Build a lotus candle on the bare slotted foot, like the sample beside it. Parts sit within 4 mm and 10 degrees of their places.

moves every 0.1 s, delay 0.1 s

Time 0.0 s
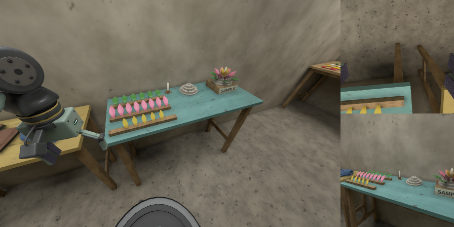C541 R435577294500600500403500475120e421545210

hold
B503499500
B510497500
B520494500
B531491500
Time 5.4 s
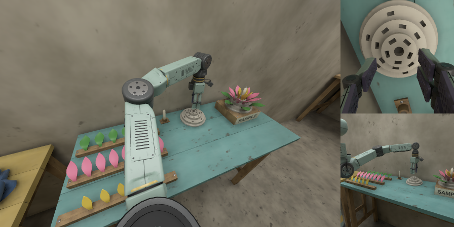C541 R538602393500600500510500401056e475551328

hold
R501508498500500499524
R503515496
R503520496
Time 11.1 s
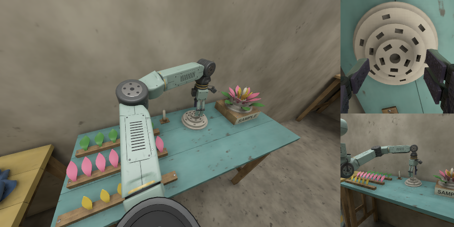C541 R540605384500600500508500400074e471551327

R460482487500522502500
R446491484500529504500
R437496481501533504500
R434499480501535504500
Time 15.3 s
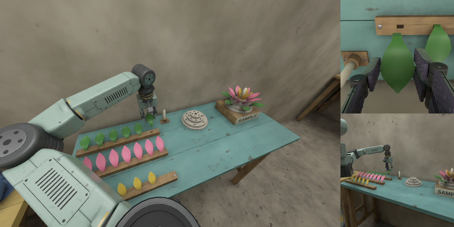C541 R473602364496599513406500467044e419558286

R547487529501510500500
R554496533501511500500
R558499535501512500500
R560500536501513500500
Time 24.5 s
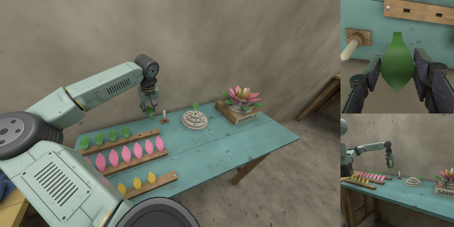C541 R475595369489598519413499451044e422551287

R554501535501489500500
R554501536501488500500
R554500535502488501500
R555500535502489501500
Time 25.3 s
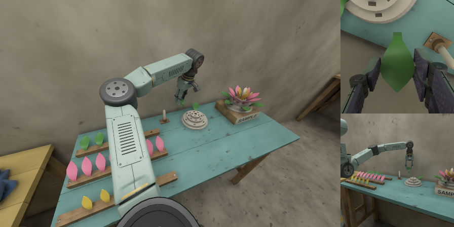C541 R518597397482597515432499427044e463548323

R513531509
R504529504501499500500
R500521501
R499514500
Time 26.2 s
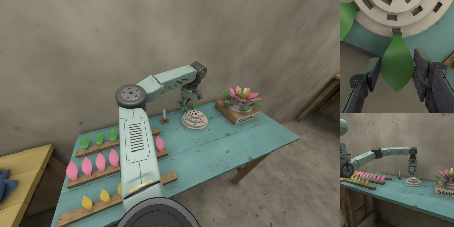C541 R523611400482597516435500424044e469555328

R502504500
R501505500499500499500
R500506500
R500506500
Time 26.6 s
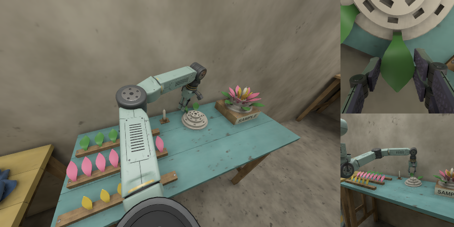C541 R523613400483597514435500424044e469556328

R500505500
hold
hold
R500500500
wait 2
R500503500
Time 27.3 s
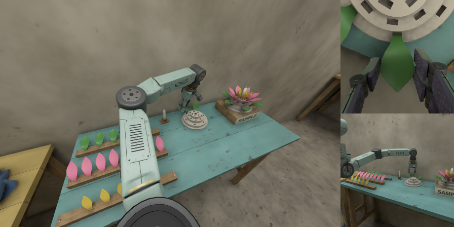C541 R523614400483597514435500424044e469557328

R500506500
R500506500
R500504500
R500502500
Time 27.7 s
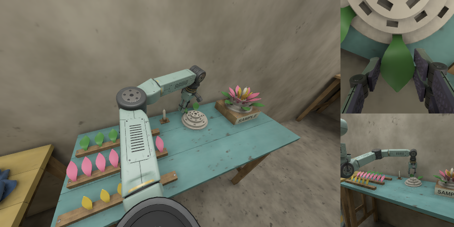C541 R523616400483597514435500424044e468558328

R500502500500500500508
hold
hold
hold
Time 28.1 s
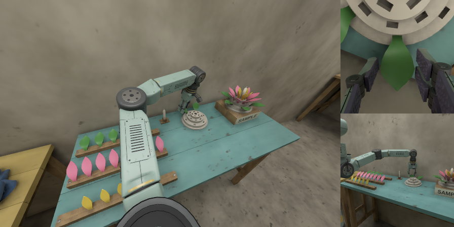C541 R523617400483597514435500424052e468558329

R500499500
R500495500
R500489500
R500479500
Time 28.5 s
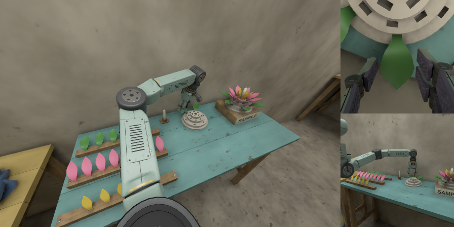C541 R523615400483597514435500424052e468558328

R499470499
R495465496500501500500
R487466492499502499504
R473474485498504498500
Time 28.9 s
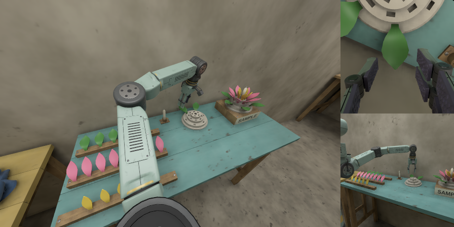C541 R522603399483597515434500425052e469553327

R460484478498507498500
R451493472497509498500
R446498468496509497500
R443500467496509497500
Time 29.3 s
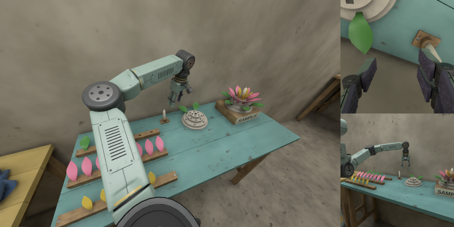C541 R505597389487598513427500432056e453549319

R441501466496510497500
R443501466496510497500e454511460
R441501466495510497500
R442501466495510497500
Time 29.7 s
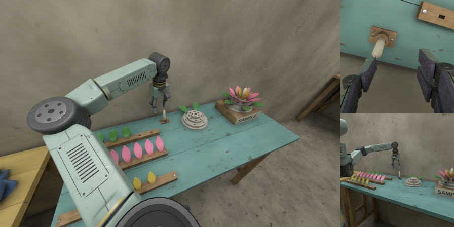C541 R482597375494599510418500443056e432551302

R443501467495510498500
R442501467495509498500
R443501467495509498500
R447505469496509499500e483498456
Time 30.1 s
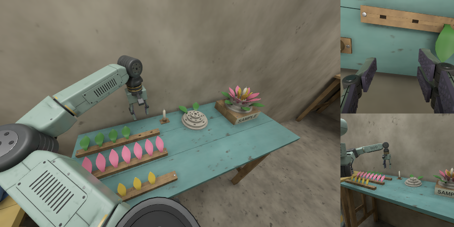C541 R458598362498600505411500454056e418556284

R453511472496508499500e487496460
R468520481497505500500
R479529488498503500500
R491532495499502500500
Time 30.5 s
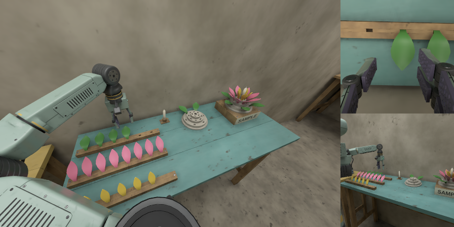C541 R441604352500600501407500463056e412557268

R497531498
R500525500
R500520500
R500513500
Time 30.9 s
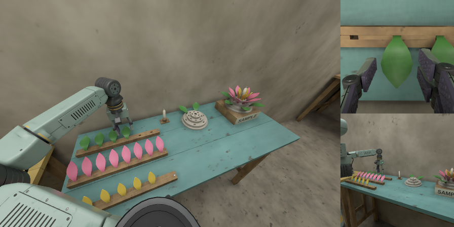C541 R440615351500600500406500465056e410564266

R500508500
R500503500
hold
R500500500
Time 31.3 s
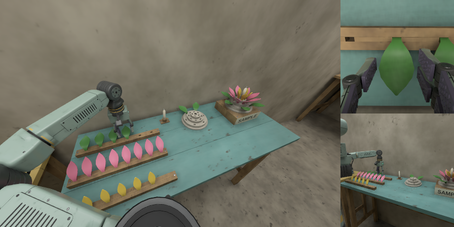C541 R440618351500600500407500464056e410566266

hold
R500500500500500500487
hold
hold
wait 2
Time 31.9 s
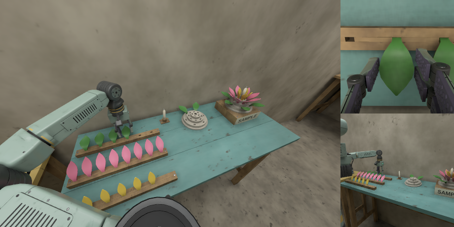C541 R440618351500600500407500464045e410566266

hold
hold
R500495500
R500489500
R500478501
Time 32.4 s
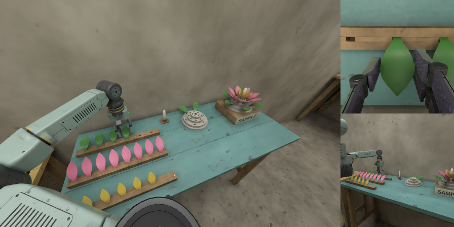C541 R440617351500600500407500464044e410565266

R501469501
R507464502500496500500
R515464504500492500500
R529473510500484500500
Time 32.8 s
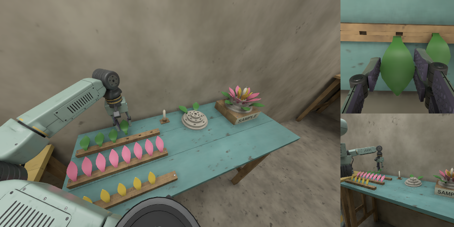C541 R442604351500600500408500461044e411560267

R542484515500476500500
R554493518500470501500
R560497520501466501500
R562500521501465501500
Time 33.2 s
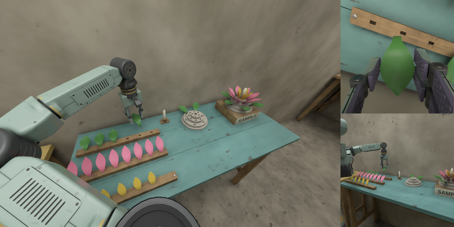C541 R460598357499600500427499432044e417551277

R562501521501464500500e528489541
R562500520501464500500e530497544
R564500521501463500500
R563500521501464500500e538500545
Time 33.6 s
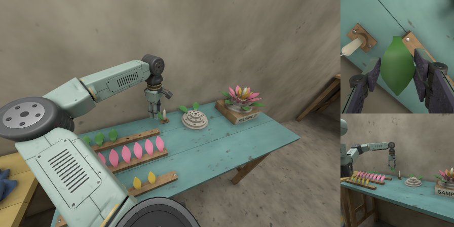C541 R486598366498600500470499405044e428546294

R561501521500465501500e540503542
R556505519500468500500e540503537
R550511516501471500500
R536518512501479500500
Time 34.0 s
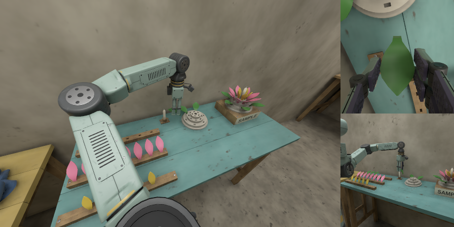C541 R510599374497600498516499401044e445546311

R522524508501486500500
R509524504
R503520501
R499513500500500500500
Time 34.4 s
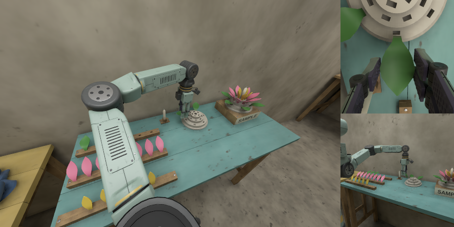C541 R518608377497600498533500406044e453549318

R499509500
hold
hold
hold
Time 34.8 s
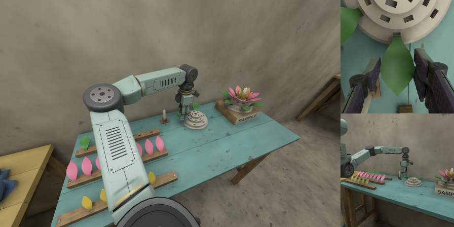C541 R518611377496600498533500406044e452550319

R500502501
R501504501500501499500
R501506501
R500505501
R500505500
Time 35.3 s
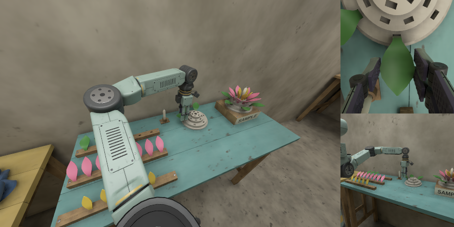C541 R518613378497600498532499405044e452551319

R500505500
hold
hold
hold
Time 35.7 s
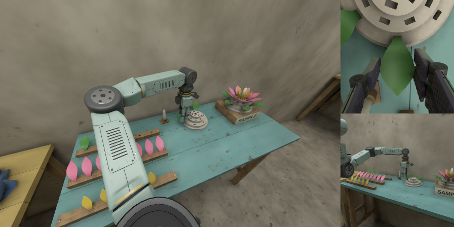C541 R518614378497600498532499405044e452552319

R500503500
R501506500
R501507500
R500504500
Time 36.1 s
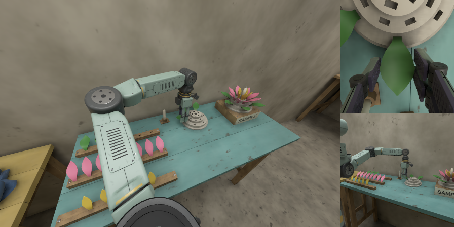C541 R519616378497600498532499405044e452553319

R500502500
R500501500500500500508
R500501500
hold
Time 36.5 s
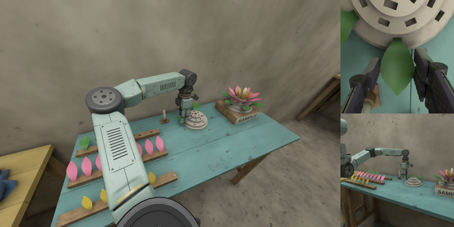C541 R519617378497600498532499405045e452553319

hold
R500499500
R500495500
R500490500
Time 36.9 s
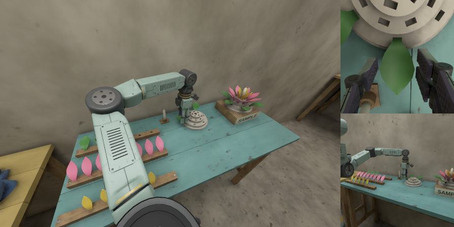C541 R519617378497600498532499405052e452553319

R500480500
R499471499
R493466497500503500500
R484467495500507500504
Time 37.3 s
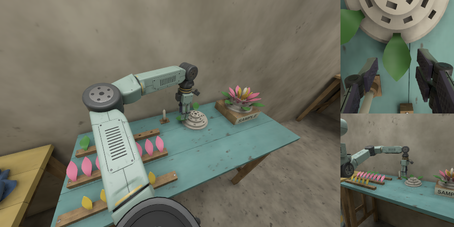C541 R518607377497600498532499405052e452550318

R469475490500514500500
R456483485500521499500
R444493481500526499500
R438498479500529500500
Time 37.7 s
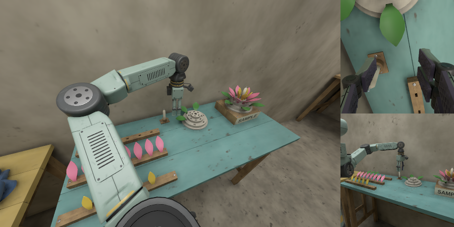C541 R504598373498600500510500401056e444546311

R435501478499530500500
R436500478499530500500
R435501478499530500500
R435500478499531500500
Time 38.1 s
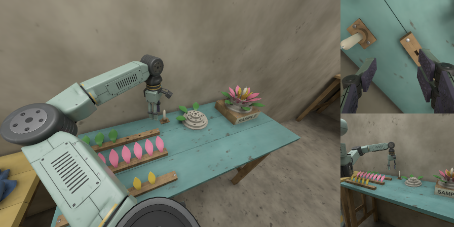C541 R478598363498600501468500405056e427551295

R437500479499530500500e475510458
R436501479499531500500e479501453
R435501478499531500500e482503455
R436501478499530500500e486502457
